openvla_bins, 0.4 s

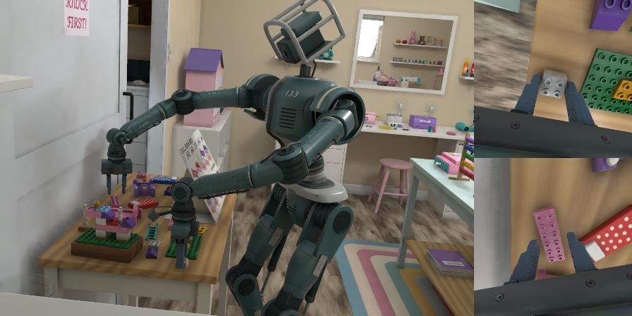R -459 125 1761, -7 97 25, 94 -2 33, 42. L -159 290 1332, -6 97 25, 7 -24 97, 36. Base. Camera 638, 8 -97 -24

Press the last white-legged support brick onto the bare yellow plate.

128 128 128 128 128 128 96 128 132 129 128 128 128 85 128 128 128
